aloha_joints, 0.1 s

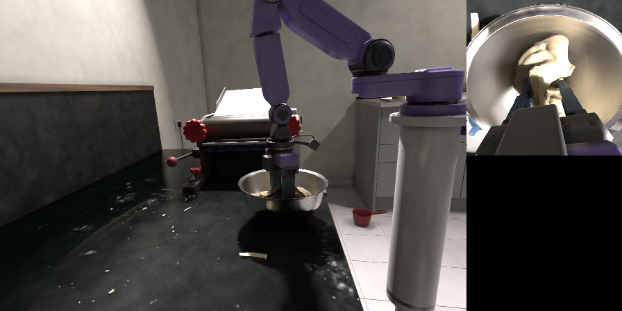R joints 54 -28 53 137 2 -9 -11, 286 -209 70, 0 0 -100, -29 -96 1, 58. Camera 715 253 346, -51 -83 -24, -84 54 -8
[0.939, -0.488, 0.917, 2.386, 0.032, -0.162, -0.190, 0.62]

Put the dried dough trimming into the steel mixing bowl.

[0.937, -0.486, 0.875, 2.403, 0.038, -0.136, -0.197, 0.62]
